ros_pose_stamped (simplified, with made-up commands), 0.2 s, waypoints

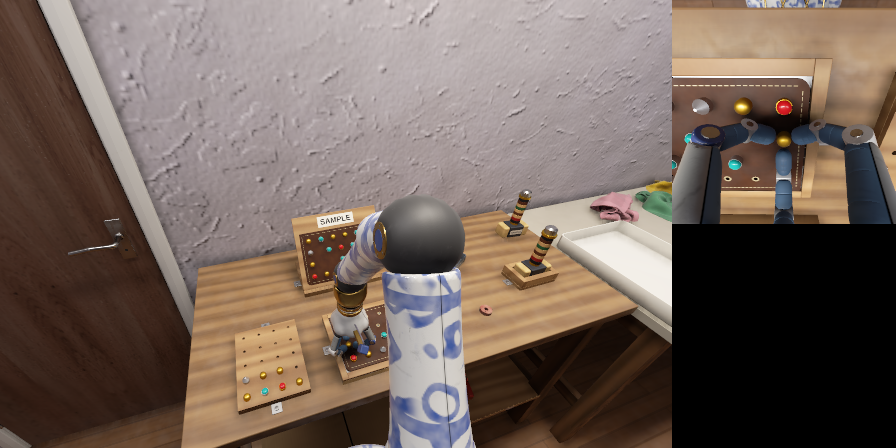R 448 -53 25, -1 0 -100, 52 86 -1, 21, tips 0 -19 132, 16 9 132, -16 9 132. Base. Camera 24 123 729, 78 -26 -57, -32 -95 0
pose: {position: {x: 0.4482, y: -0.0527, z: 0.0248}, orientation: {x: -0.267, y: -0.964, z: 0.003, w: 0.002}}
gripper: {position: 0.0210}
thumb: {thumb_x: 0.0000, thumb_y: -0.0188, thumb_z: 0.1319}
index: {index_x: 0.0156, index_y: 0.0090, index_z: 0.1318}
middle: {middle_x: -0.0164, middle_y: 0.0091, middle_z: 0.1317}
base: {forward: 0.0000, left: 0.0000, turn_left: 0.000}

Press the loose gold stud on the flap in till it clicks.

pose: {position: {x: 0.4482, y: -0.0527, z: 0.0326}, orientation: {x: -0.267, y: -0.964, z: 0.003, w: 0.002}}
gripper: {position: 0.0132}
thumb: {thumb_x: 0.0000, thumb_y: -0.0139, thumb_z: 0.1329}
index: {index_x: 0.0125, index_y: 0.0073, index_z: 0.1328}
middle: {middle_x: -0.0132, middle_y: 0.0074, middle_z: 0.1327}
base: {forward: 0.0000, left: 0.0001, turn_left: 0.000}
